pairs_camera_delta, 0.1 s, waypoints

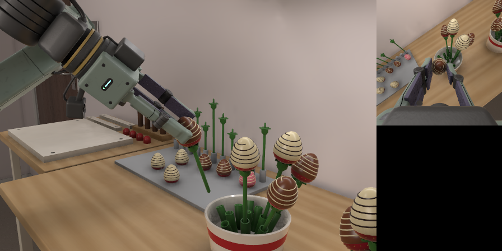R -16 -2 530, 73 57 38, 9 47 -88, 31. Base. Camera 358, -1 -97 -24

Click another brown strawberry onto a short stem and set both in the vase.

position x=+7 y=+27 z=-59 rotation rx=+2.3 ry=+3.8 rz=-0.9 grip=-4 | base forward=-1 left=+0 turn_left=+0.0
